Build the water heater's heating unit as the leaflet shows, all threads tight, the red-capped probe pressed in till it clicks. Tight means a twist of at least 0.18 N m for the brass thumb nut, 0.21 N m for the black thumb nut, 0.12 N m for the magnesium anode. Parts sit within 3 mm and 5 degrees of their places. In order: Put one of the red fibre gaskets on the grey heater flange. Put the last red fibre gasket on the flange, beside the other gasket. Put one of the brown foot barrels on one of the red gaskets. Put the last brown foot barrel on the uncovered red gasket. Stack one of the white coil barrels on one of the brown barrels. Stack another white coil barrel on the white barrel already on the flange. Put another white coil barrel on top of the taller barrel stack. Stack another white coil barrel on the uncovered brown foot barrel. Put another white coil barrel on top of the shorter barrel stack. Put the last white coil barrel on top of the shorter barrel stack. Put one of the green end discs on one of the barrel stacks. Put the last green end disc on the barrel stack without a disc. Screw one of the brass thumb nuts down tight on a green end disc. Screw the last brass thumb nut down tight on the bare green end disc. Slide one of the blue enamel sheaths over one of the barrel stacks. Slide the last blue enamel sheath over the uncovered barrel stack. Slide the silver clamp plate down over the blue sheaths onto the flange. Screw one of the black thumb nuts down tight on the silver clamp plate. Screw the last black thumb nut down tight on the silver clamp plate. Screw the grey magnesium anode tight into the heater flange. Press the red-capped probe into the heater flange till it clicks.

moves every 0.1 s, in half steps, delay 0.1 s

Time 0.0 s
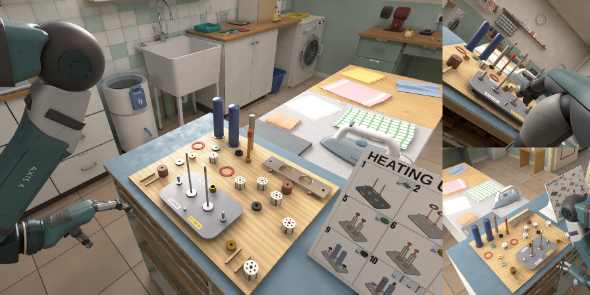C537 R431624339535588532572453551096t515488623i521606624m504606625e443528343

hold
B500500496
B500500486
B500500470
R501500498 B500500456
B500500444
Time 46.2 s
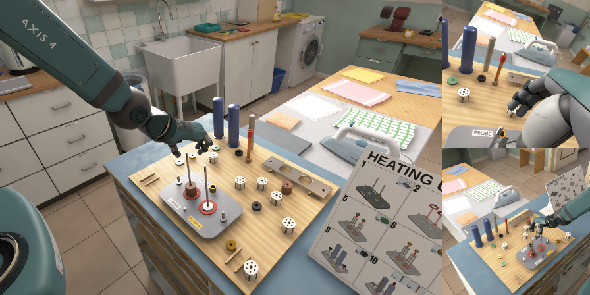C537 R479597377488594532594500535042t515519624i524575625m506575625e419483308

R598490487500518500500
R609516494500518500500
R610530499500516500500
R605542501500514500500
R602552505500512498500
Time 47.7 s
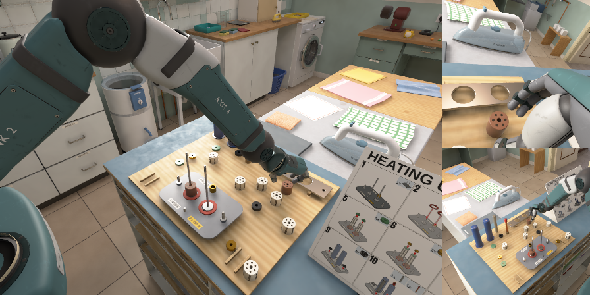C537 R546628381497594534600500508042t515518624i524575625m506576625e466514328

R502500499
R500500498500500500500
hold
R501502502
R511512513
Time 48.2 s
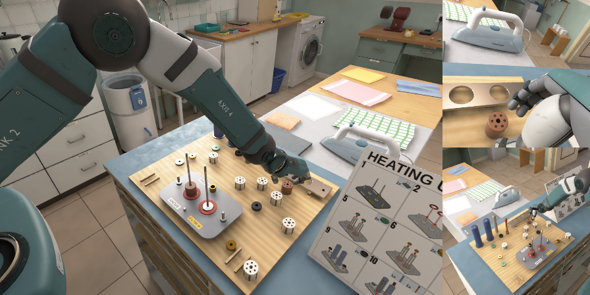C537 R546629381497594534600500508042t515518624i524575625m506576625e467515329

R521526522500498500500
R519540521
R513544514
R505540505
R501534502
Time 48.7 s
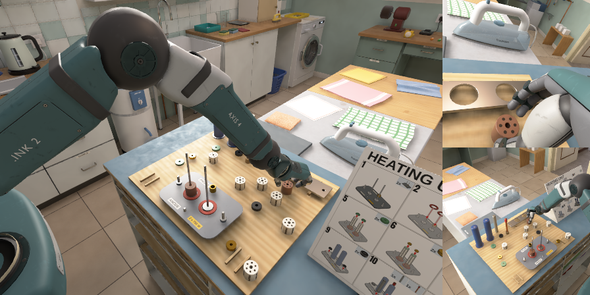C537 R550637385497594534600500508042t515518624i524575625m506576625e471523332

R500520500
hold
hold
Rt500505500i500495500m500496500
hold
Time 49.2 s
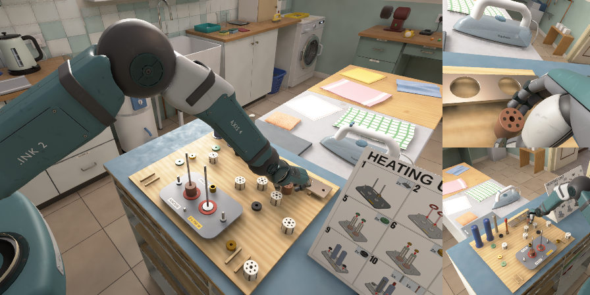C537 R550641385497594534600500508042t515518624i524575625m506576625e472526333

Rt500505500m500496500
Rt500504500i500496500m500496500
Rt500504500i500496500m500496500
Rt500504500i500496500m500496500
Rt500499500i499500500m500496501
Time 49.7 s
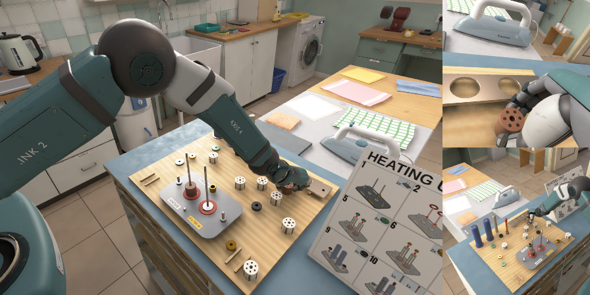C537 R550641385497594534600500508029t515524624i524568625m506569625e472526332

Rm500496501
Rt501504499i499498499m500500499
Rt501511498i500495499m500499499
Rt501512497i500495499
Rt500510498m500497499
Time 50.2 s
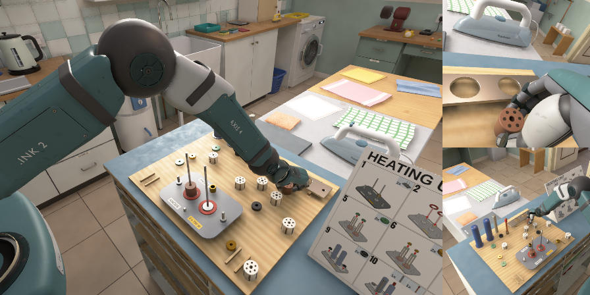C537 R550641385497594534600500508028t515525624i524568625m506567625e472526332

Ri499494499
hold
Rt501509498
R500496502t502510498
R491478504500498500500m500496499
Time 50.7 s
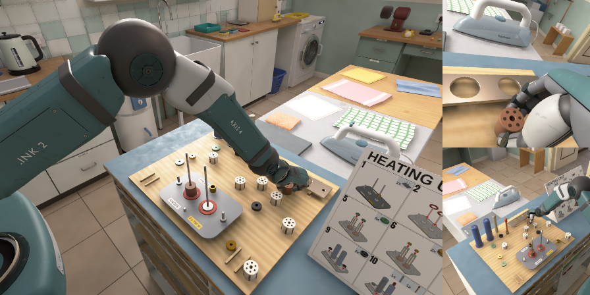C537 R550641385497594534600500508027t515526624i524568625m506567625e472526332

R476456506
R451436496500496500500t501511498i499493499
R435428482i499493498m500496498
R425424471500498500500t501513497i499492498m500495498
R424426465
